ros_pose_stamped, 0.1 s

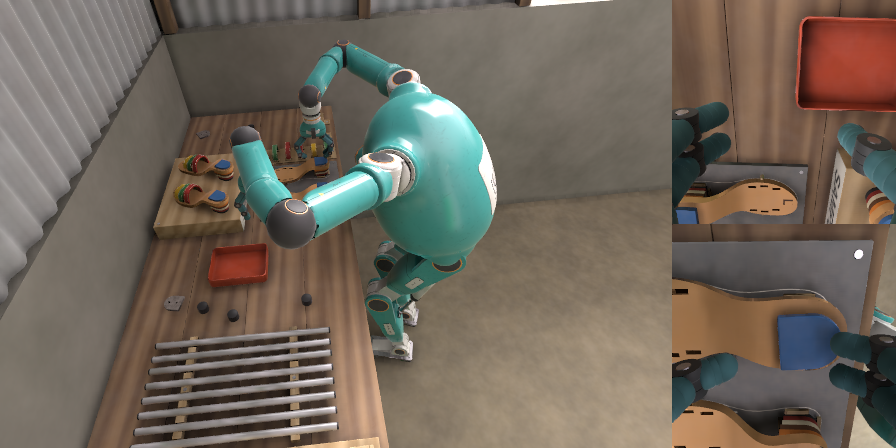R 375 -137 95, 0 0 -100, -92 -38 0, 58, tips 0 -38 136, 12 37 137, -12 37 137. L 385 294 200, -1 0 -100, 95 32 -1, 73, tips 0 46 145, 12 -44 146, -12 -44 147. Base. Camera -45 1010 956, 21 -67 -71, -97 -25 -4
right_pose: {position: {x: 0.3755, y: -0.1373, z: 0.0946}, orientation: {x: -0.831, y: 0.556, z: 0.000, w: 0.002}}
right_gripper: {position: 0.0578}
right_thumb: {thumb_x: 0.0000, thumb_y: -0.0381, thumb_z: 0.1360}
right_index: {index_x: 0.0115, index_y: 0.0365, index_z: 0.1372}
right_middle: {middle_x: -0.0115, middle_y: 0.0369, middle_z: 0.1371}
left_pose: {position: {x: 0.3849, y: 0.2942, z: 0.2002}, orientation: {x: -0.583, y: -0.812, z: 0.003, w: 0.005}}
left_gripper: {position: 0.0730}
left_thumb: {thumb_x: 0.0000, thumb_y: 0.0457, thumb_z: 0.1454}
left_index: {index_x: 0.0115, index_y: -0.0444, index_z: 0.1464}
left_middle: {middle_x: -0.0115, middle_y: -0.0445, middle_z: 0.1465}
base: {forward: 0.0000, left: 0.0000, turn_left: 0.000}

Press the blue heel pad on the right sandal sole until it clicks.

right_pose: {position: {x: 0.3839, y: -0.1344, z: 0.0896}, orientation: {x: -0.831, y: 0.556, z: 0.000, w: 0.002}}
right_gripper: {position: 0.0583}
right_thumb: {thumb_x: 0.0000, thumb_y: -0.0381, thumb_z: 0.1356}
right_index: {index_x: 0.0115, index_y: 0.0364, index_z: 0.1374}
right_middle: {middle_x: -0.0115, middle_y: 0.0371, middle_z: 0.1376}
left_pose: {position: {x: 0.3849, y: 0.2942, z: 0.2001}, orientation: {x: -0.583, y: -0.812, z: 0.003, w: 0.005}}
left_gripper: {position: 0.0726}
left_thumb: {thumb_x: 0.0000, thumb_y: 0.0459, thumb_z: 0.1458}
left_index: {index_x: 0.0115, index_y: -0.0443, index_z: 0.1464}
left_middle: {middle_x: -0.0115, middle_y: -0.0444, middle_z: 0.1466}
base: {forward: 0.0003, left: -0.0001, turn_left: 0.000}
